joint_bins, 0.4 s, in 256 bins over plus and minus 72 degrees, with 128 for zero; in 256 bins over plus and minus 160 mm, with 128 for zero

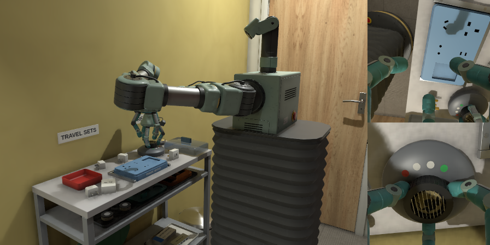R joints 84 -6 -85 56 -134 111 154, 561 85 54, 0 0 -100, 61 79 0, 51, tips 0 -34 146, 29 17 146, -29 16 146. L joints 101 61 -87 125 -119 120 64, 389 287 171, 0 0 -100, 77 64 0, 58, tips 0 37 146, 32 -18 147, -32 -18 147. Torso joints 365. Base. Camera -373 1147 472, 56 -80 -22, -82 -57 0

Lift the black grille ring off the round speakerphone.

128 129 128 130 128 128 129 64 128 128 128 128 128 128 128 128 128 128 128 128 128 128 128 128 104 128 128 128 128 128 128 128 128 128 128 128 128 128
